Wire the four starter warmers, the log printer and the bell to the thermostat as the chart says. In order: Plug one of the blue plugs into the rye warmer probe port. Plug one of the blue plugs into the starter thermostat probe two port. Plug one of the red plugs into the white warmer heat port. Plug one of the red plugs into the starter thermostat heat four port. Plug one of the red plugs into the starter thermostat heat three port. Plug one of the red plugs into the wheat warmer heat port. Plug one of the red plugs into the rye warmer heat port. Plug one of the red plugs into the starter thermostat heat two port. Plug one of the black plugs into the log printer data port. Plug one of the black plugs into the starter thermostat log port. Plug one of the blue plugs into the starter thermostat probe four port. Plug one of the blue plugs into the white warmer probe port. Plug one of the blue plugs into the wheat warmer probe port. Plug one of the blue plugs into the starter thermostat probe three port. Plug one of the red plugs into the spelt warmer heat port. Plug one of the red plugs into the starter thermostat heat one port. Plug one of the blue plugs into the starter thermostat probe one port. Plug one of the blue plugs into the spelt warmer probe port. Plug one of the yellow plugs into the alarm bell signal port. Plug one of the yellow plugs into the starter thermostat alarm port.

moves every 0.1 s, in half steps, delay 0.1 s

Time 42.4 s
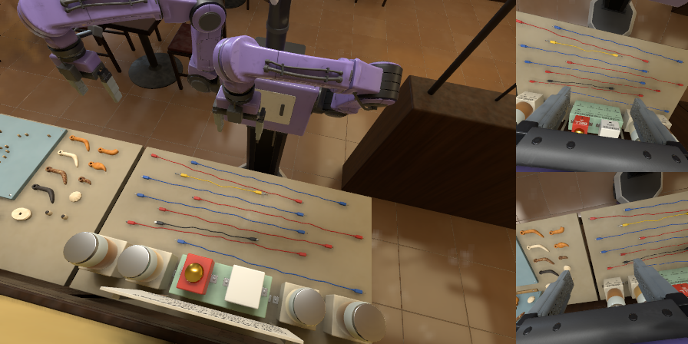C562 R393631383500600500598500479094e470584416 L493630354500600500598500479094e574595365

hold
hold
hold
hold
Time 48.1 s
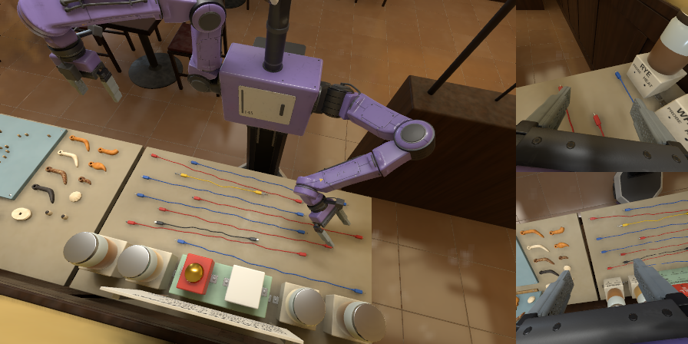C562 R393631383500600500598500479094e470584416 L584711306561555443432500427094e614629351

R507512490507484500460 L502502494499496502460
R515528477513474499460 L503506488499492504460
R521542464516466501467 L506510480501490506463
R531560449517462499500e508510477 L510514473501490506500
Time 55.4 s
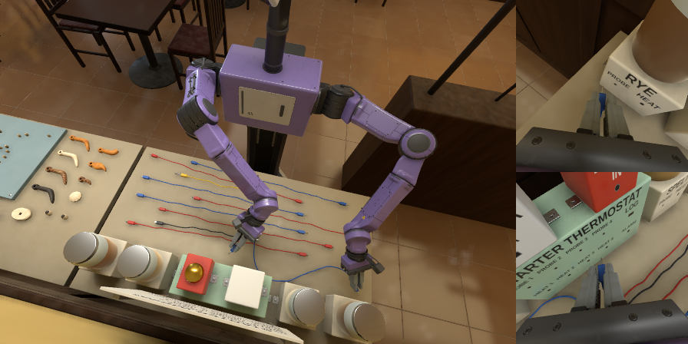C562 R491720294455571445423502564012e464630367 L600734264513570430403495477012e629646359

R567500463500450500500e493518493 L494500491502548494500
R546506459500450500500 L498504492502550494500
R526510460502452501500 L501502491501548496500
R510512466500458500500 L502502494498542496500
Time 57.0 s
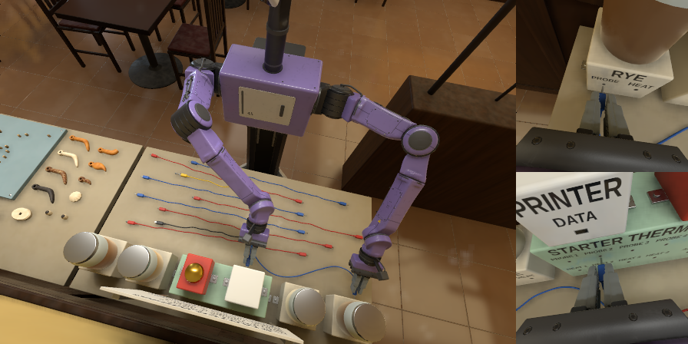C562 R503722283484570431402500522012e459634366 L599735261484571431403500523012e629642360

R495500485 L495500485
hold
L498498492
hold
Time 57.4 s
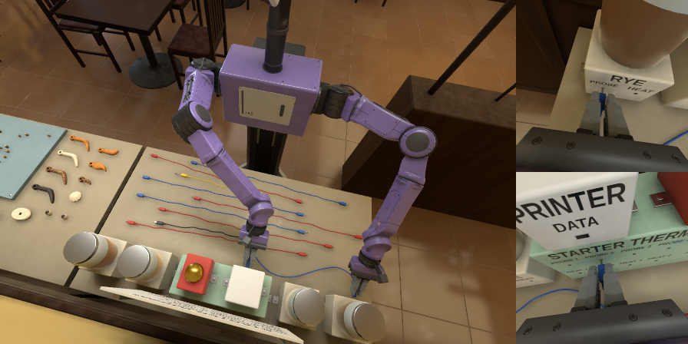C562 R503722282485570431402500522012e459635365 L599735259484571432403500523012e627641358

hold
hold
R497500486497500501500 L497500486497500501500
R495502478494500501500e501516496 L494502480494498501500
R494502470 L494504472
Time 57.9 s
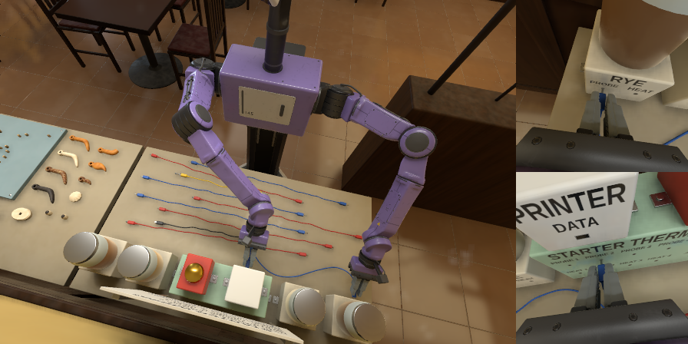C562 R502722282485570431402500522012e459635365 L599735259484571432403500523012e626641357

R494502470492500502500 L494504472493500503500
R493502471 L494504472494500501500
R494502472494500501500 L495502475
R496500481500500500500 L497502483500500500500
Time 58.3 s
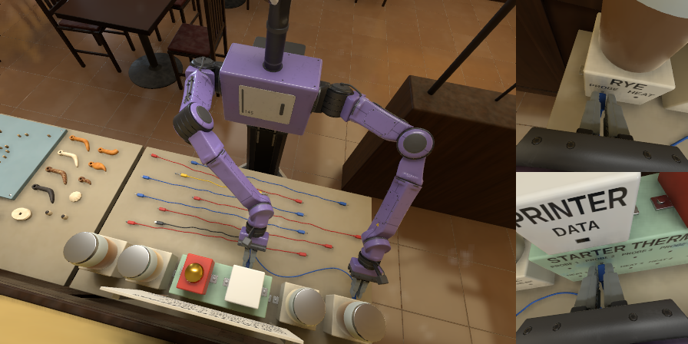C562 R502722280484569429402500522012e460637365 L598735258484570430403500522012e626644356

R501500496503500499500 L499500497503500499500
R500498500504500498500 L499500502504500501500
R501500503 L499500504503500499500
L499500504
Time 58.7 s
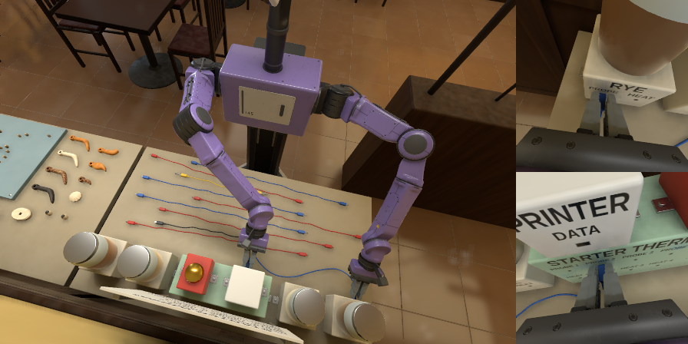C562 R502722279484570430402499522012e460637365 L598735257484570431402500522012e626642356

R501500503
hold
hold
hold
R501500503500500500510 L499500504502500501510
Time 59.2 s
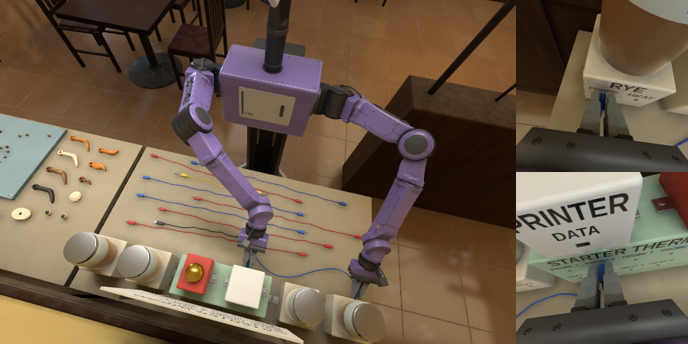C562 R502722279484570430402500522012e459636365 L598735257484571431402500522012e626642356

R501500503500500500509 L499500504502500501509
hold
R499498502
R498496503 L499496504
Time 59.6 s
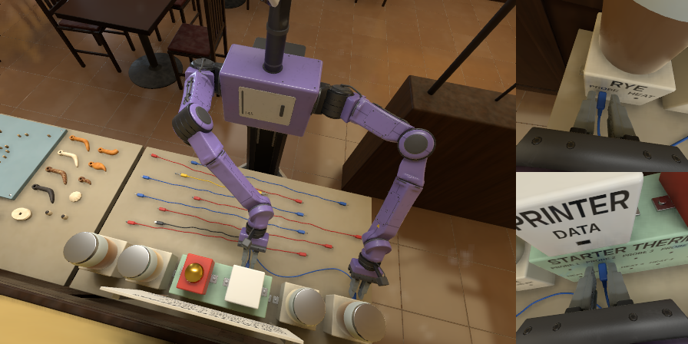C562 R502722280484570430402500522021e459636365 L598735258484571431402499522022e626642356

R502482516 L503484517
R502468533500502500500 L505468532
R490460548500510500500e484454513 L503462540500490500500
R467464557500520500500 L495464544500480500500
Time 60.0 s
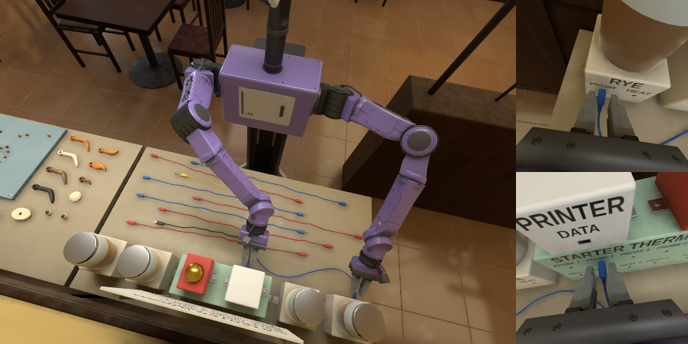C562 R502719282484570430403500522021e459634366 L599732260484571431402499522021e627640358

R431476558501530498500 L479472546500466500500
R402490555502538501500 L463478545500458500500
R380504553502544501500e463464516 L450482546500452500500
R371510552502546501500e461472515 L444486545498450499500
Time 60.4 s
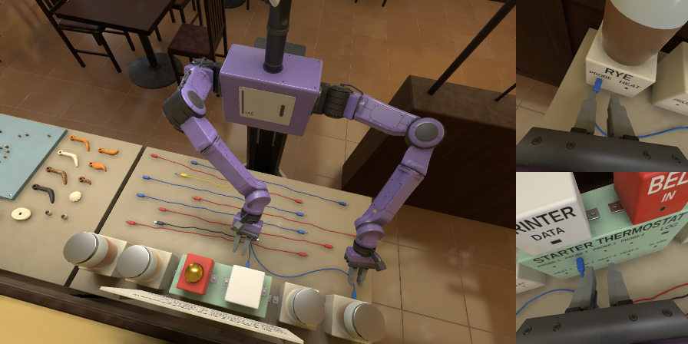C562 R492715292474570434407500537021e455626368 L596728268497571430400499504021e633640365

R367516549500546500500e458480513 L440492544498450499500
R368518548500546500500e462482514 L438498543498450499500
R369522546500546500500e463488512 L437502542500450500500
R368524545502548501500e463492509 L437506542500450500500
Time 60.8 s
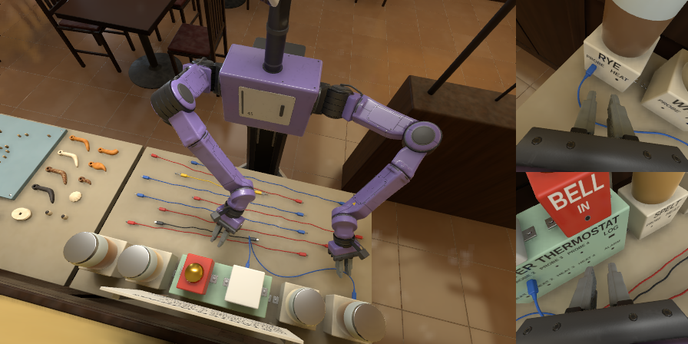C562 R471718300458570442419501559021e449621371 L586727275516571431403499476021e629640360

R368526545502546501500e463496509 L438508540501450498500
R368526545502546501500e461500508 L438508540501450498500
R368526545500546500500e461504508 L438510540500450500500
R369528543500546500500e460506507 L439510539500450500500
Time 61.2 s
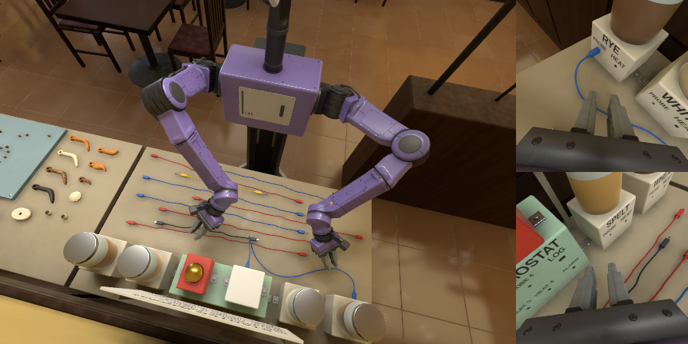C562 R451722307445570455436500577021e443620372 L577728281535571438413500451021e617638350

R369528543500546500500e458510506 L439512539500450500500
R369530543500546500500e458514506 L439514539500450500500
R370532542500546500500e455518506 L439516539500450500500
R370532542500546500500e455522506 L439518539500450500500
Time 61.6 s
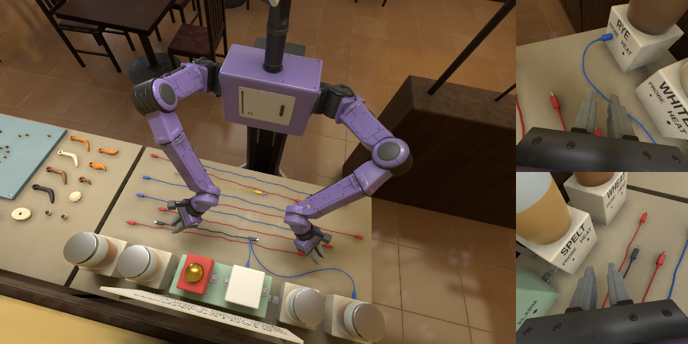C562 R429726314436570470458501591021e436622374 L567730288550571450430499429021e601638342

R370534542502546501500e455528506 L441518535502450501500
R371534540502546501500e455532506 L440522533502450501500
R380534534500544500500 L445522529502450501500
R392532527500544500500 L450524522500450500500
